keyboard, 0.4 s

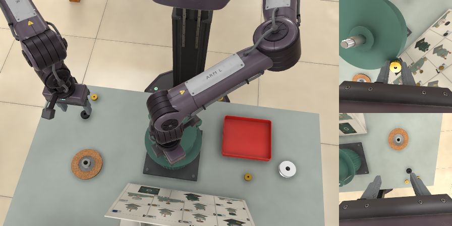R -294 869 426, 0 100 0, -99 0 15, 65. L -18 947 307, 0 100 0, 51 0 -86, 24. Base. Camera 1178, -2 90 43, 100 2 0

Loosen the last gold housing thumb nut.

L> f1 q17 z15
